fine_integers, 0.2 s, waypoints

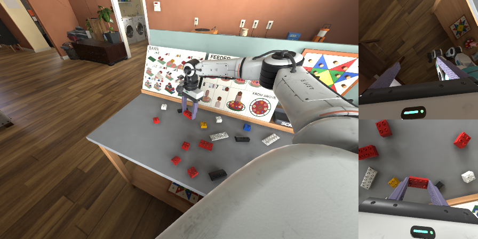R 548 -393 53, 0 0 -100, 99 13 0, 62. L 280 381 302, 0 0 -100, 0 -100 0, 128. Base. Head -34 44. Camera 138 -47 514, 60 -41 -69, -56 -83 0
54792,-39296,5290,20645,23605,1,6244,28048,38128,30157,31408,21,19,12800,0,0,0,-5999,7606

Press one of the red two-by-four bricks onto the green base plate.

54795,-39275,5298,20635,23616,2,5293,28049,38136,30154,31409,22,18,12800,-107,2,-124,-5996,7606
